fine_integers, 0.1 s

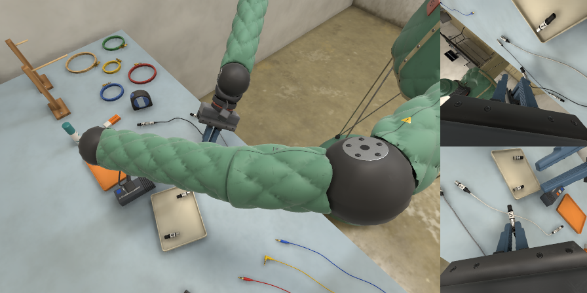R 748 415 879, 29 55 -78, 86 20 46, 9. L 786 501 933, -72 -33 -61, 68 -54 -50, 25. Camera 604 818 1527, 13 -53 -84, -98 -19 -3
74838,41497,87926,-16607,-23630,-10070,860,78568,50111,93281,-23055,-14481,13247,2506

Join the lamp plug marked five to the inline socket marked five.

74355,40505,86815,-15583,-23742,-8147,48,77796,50167,92995,-24327,-12208,13138,2506
